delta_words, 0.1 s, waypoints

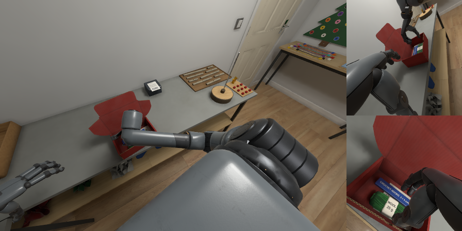R -221 569 320, 7 99 -10, -60 12 79, 55, tips 17 11 123, 27 82 125, 6 82 124, -16 82 121. L -468 495 47, 9 98 18, -42 20 -88, 96, tips 17 37 107, 32 -130 106, 6 -131 107, -20 -130 104. Base. Head -37 52. Camera 1469, 0 78 62, 100 0 0

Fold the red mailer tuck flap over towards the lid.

R up 1 tipaway 0 close 1t500501500i500500500m500500500r500500500 L right 0t500501500i500500500m500500500r500500500 B500500500 E502500
